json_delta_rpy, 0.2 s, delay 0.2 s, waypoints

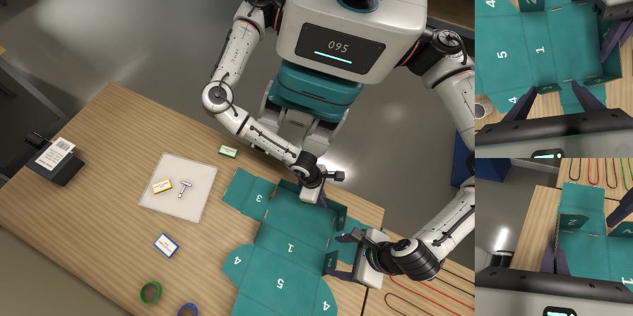R 407 175 19, 4 55 -83, 100 -6 1, 3. L 573 227 80, 2 -17 -99, -100 8 -3, 92. Base. Camera 708 -65 809, -40 -13 -91, -37 93 3

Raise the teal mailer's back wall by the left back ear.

{"right": {"position": {"x": 2.3, "y": -1.3, "z": -6.3}, "rotation": {"roll": -0.5, "pitch": 0.2, "yaw": -1.2}, "grip": 0.00}, "left": {"position": {"x": -55.9, "y": 5.0, "z": 5.7}, "rotation": {"roll": -0.3, "pitch": 1.9, "yaw": 0.8}, "grip": 0.52}, "base": {"forward": -0.1, "left": 0.0, "turn_left": 0.0}}
